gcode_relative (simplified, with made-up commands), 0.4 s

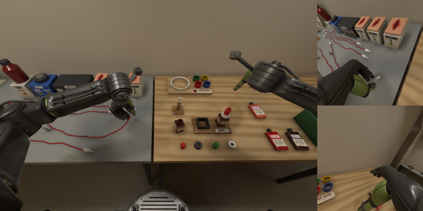R 538 -368 224, 46 -9 -88, 56 -74 36, 96, tips 15 -12 123, 21 106 124, 4 106 125, -13 107 122, -28 104 102. L 457 123 98, -3 -35 -94, -51 -80 32, 8, tips 16 -34 124, 22 -58 127, 2 -57 126, -14 -51 123, -28 -50 109. Base. Head 0 50. Camera 101 -1 574, 64 0 -77, 0 -100 0

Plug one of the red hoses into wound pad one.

T2 G91 G1 X33.0 Y-5.0 Z-15.9 A-2.8 B4.1 C15.6 S0.0
